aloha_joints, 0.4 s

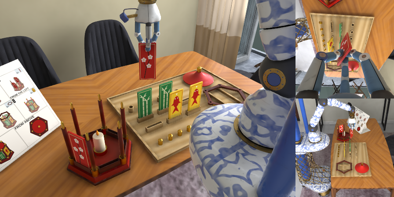R joints -3 22 9 97 -3 62 39, 512 82 1055, 0 1 -100, 89 -45 0, 0, tips 0 -11 145, 5 4 144, -5 4 145. Torso joints 562. Base. Camera -162 483 1366, 71 -42 -57, -52 -86 -1
[-0.057, 0.377, 0.150, 1.693, -0.055, 1.075, 0.689, 0.00, 0.000, -0.011, 0.145, 0.005, 0.004, 0.144, -0.005, 0.004, 0.145, 0.562, 0.000, 0.000, 0.000]

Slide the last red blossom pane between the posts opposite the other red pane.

[-0.268, 0.392, 0.135, 1.697, -0.045, 1.051, 1.181, 0.25, 0.000, 0.016, 0.126, -0.025, -0.015, 0.114, 0.026, -0.015, 0.113, 0.562, 0.000, 0.000, 0.000]
